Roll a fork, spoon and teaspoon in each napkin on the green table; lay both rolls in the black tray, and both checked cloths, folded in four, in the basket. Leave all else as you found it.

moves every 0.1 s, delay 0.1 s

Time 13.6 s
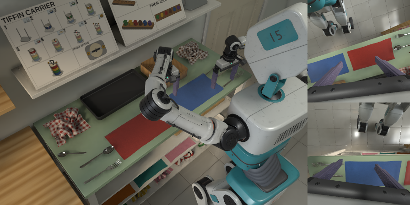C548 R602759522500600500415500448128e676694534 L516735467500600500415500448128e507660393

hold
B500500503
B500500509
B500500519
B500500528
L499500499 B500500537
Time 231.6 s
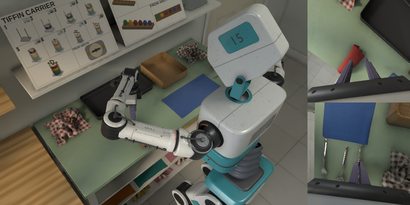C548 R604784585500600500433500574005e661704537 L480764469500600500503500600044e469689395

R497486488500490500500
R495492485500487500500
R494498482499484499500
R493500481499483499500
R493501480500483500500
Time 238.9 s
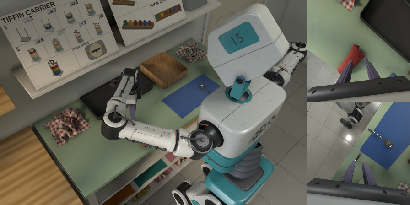C548 R619776554500600500409500542029e687705522 L480764469500600500503500600044e469689395

R518501510501517500500
R517502509501516500500
R515503509500515500500
R512506508500513499500
R509511506500509499500
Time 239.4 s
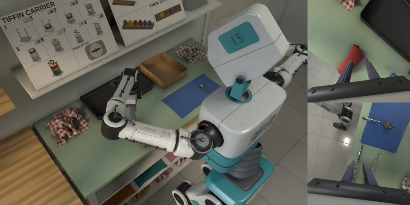C548 R628776560499600500427500568032e691706518 L480764469500600500503500600044e469689395

R506514504500505500500
R503515501500503500500
R501512500
R500508500
R500504500
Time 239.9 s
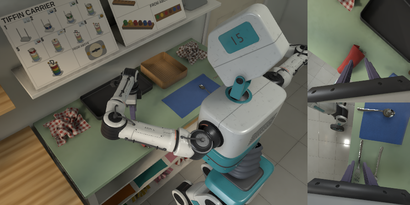C548 R631783561500600500435500576032e691706518 L480764469500600500503500600044e469689395

hold
hold
R500501500500500500497
R499503500500500500493
R499506501
R500507501
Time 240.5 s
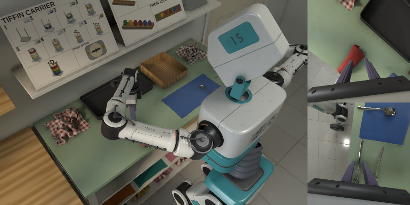C548 R631785561500600500434500576032e691706518 L480764469500600500503500600044e469689395

R500506500500500500495
R500504500
R500502500
hold
hold
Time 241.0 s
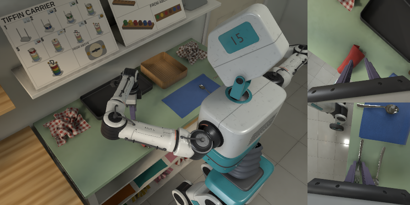C548 R631788562500600500434500576020e691706518 L480764469500600500503500600044e469689395

R500500500500499500493
hold
R500500500500500500497
R500500500500500500495
R500500500500500500497
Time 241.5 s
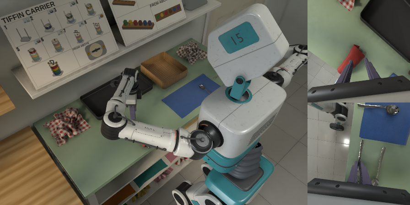C548 R631788561500600500434500575010e691706518 L480764469500600500503500600044e469689395

R500500500500500500497
hold
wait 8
R500495500
R500490500
R500482500
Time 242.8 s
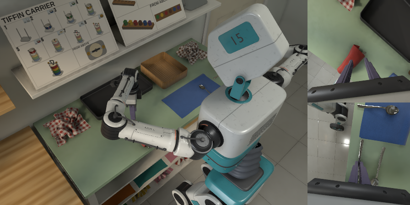C548 R631786562500600500434500575006e691706518 L480764469500600500503500600044e469689395

R500476500
R497476499500497500500
R493480497500494500500
R489487495500490500500
R485493493500486500500
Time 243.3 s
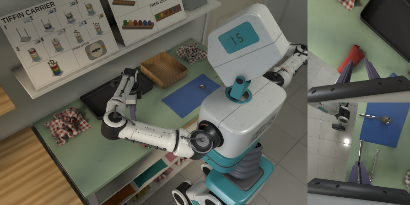C548 R629775561500600500429500571006e691705518 L480764469500600500503500600044e469689395

R482498492500484500500
R481500492500483500500
R481500492500483500500
R481500491500483500500
R481501491499483500500
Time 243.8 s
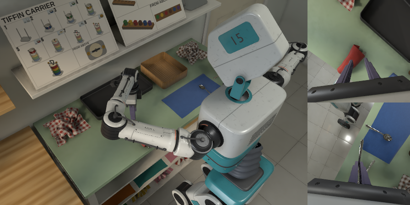C548 R619774556500600500411500545006e687705522 L480764469500600500503500600044e469689395

R481501492499483500500e488495509 Le500501500
R481500492500483500500
R481499492501483501500
R482501491500483500500
R481500492500482500500
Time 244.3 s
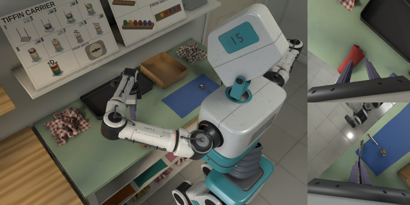C548 R609774552500600500401500514006e681703527 L480764469500600500503500600044e469689395

R481500492500482500500
R481500492500483500500
R481500492500483501500
R481500492500483501500
R481500491500483500500
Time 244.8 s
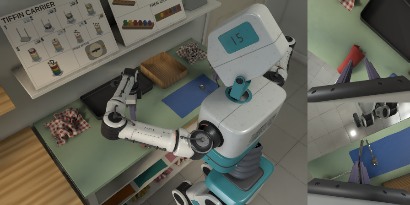C548 R598774547500600500402500480006e673703532 L480764469500600500503500600044e469689395

R481501491500483500500e482495508
R481501492500483500500
R481500492500483500500
R482500492500483500500
R483501493500484500500
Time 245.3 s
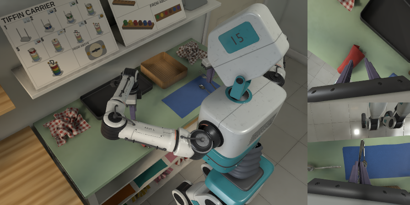C548 R587775543500600500414500449006e663701537 L480764469500600500503500600044e469689395

R486505494500488500500
R490509495500492501500
R495512498500495501500
R499515500
R500516500
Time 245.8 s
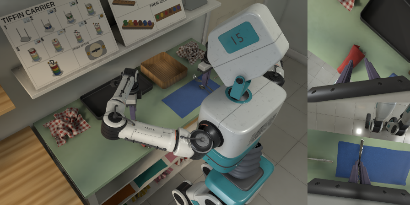C548 R582779540500600500424500435006e657702539 L480764469500600500503500600044e469689395

R500514500500500500500
R500510500
R500506500
R500503500
hold
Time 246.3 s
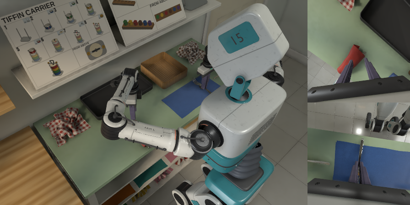C548 R582785540500600500424500435006e656704539 L480764469500600500503500600044e469689395

hold
hold
R500501500
R500501500500500500512
R500501500
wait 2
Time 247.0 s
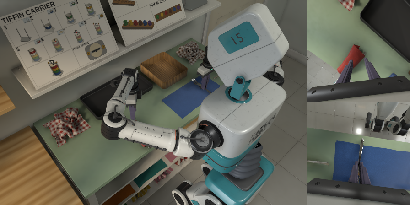C548 R582786540500600500424500435006e656705539 L480764469500600500503500600044e469689395

hold
hold
hold
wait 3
R500497500
R500492500500500500503
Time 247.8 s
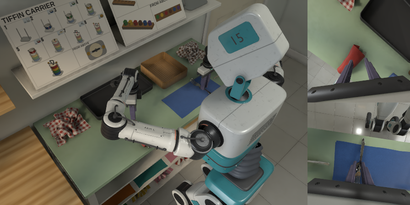C548 R582785540500600500424500435018e656705539 L480764469500600500503500600044e469689395

R500485500
R501481501500501500505
R503480503500504500500
R506482506500507499500
R509487509500510500500e507493497
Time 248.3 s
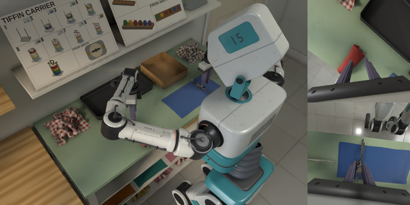C548 R583777541499600500422500438023e658702539 L480764469500600500503500600044e469689395

R512494512500514500500
R513498514500516500500
R515500515500517500503
R515501515500517500500
R515501515500518500500
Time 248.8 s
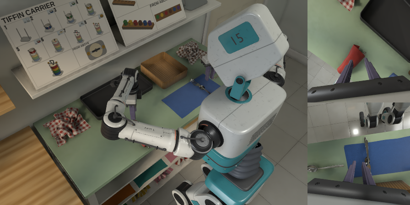C548 R590774548500600500407500462023e664701536 L480764469500600500503500600044e469689395

R515501515500518500500
R515500515500517499500
R515500515500517499500
R514501515500517500500
R515501516500518500500
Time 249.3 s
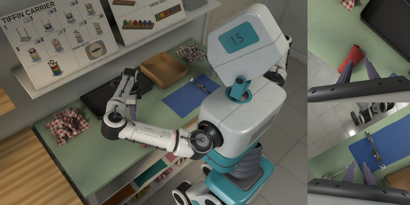C548 R598774556500600500400500495026e669702534 L480764469500600500503500600044e469689395

R515501515500518500503
R515501515500517500500
R515501515500517500500
R515500515501517500500
R515500515501518500500
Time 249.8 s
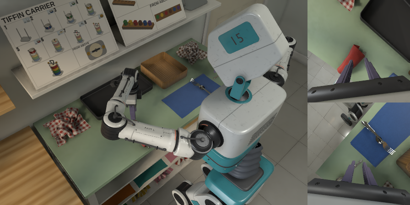C548 R606775565500600500404500529029e673703532 L480764469500600500503500600044e469689395

R514501515500518500500
R515501515500517500500
R515501515500517500500
R515501515500517499503
R514501515500517499500
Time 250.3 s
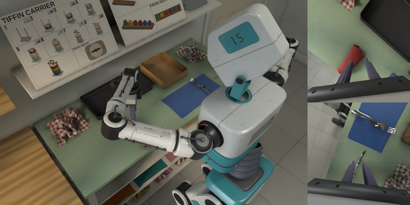C548 R615775573500600500419500559029e676704530 L480764469500600500503500600044e469689395

R513503514501516500500
R511507512501513500500
R508511509500510500500
R505514505500506500500
R503515502500503500500e499499500 Le500500500
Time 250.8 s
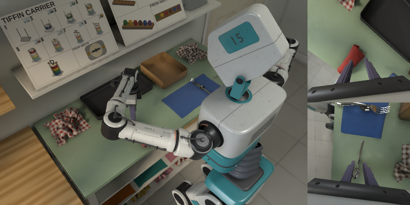C548 R621779579500600500436500577032e677704530 L480764469500600500503500600044e469689395

R501512501
R499508501
R500505500
hold
hold
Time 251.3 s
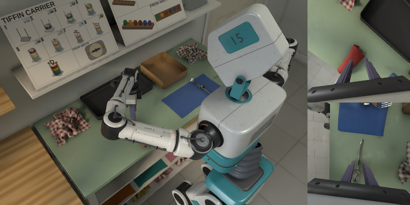C548 R621784580500600500438500578032e676705530 L480764469500600500503500600044e469689395

hold
R500501500500500500497
R501503500500501500493
R502506501
R502508501500501500494
R501507501500501500500
R501504501
